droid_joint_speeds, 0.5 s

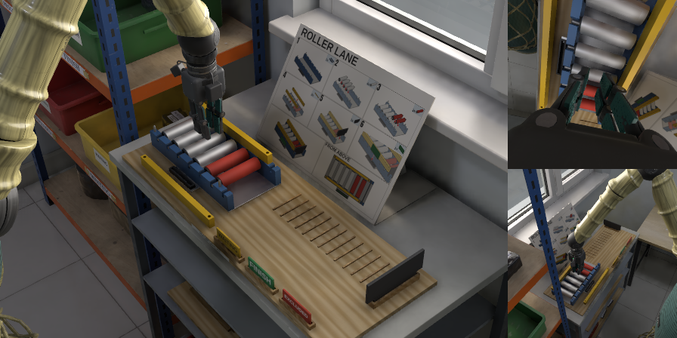R joints 149 12 6 118 -25 -34 -54, 650 -241 134, 1 0 -100, 96 -28 1, 22. Torso joints 599. Camera -384 -1183 1128, 61 48 -63, 59 -81 -5

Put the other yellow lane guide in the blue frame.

[0.14, -0.09, -0.09, 0.49, -0.06, 0.37, 0.12, 0.80, 0.000]
